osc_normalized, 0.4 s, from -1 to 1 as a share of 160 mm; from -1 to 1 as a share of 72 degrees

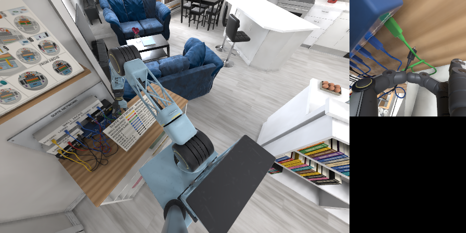R 733 153 909, -33 36 -87, -44 -88 -20, 0, tips 0 -13 156, 30 104 173, 0 6 157, -30 102 173. Base. Camera -7 158 1808, 41 -35 -84, -65 -76 0

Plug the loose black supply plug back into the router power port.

[0.032, -0.022, -0.031, -0.005, 0.005, 0.007, 0.71, 0.000, -0.053, 0.015, 0.000, 0.039, -0.033, 0.000, 0.069, 0.024, 0.000, 0.075, -0.064, 0.000, 0.000, 0.000]
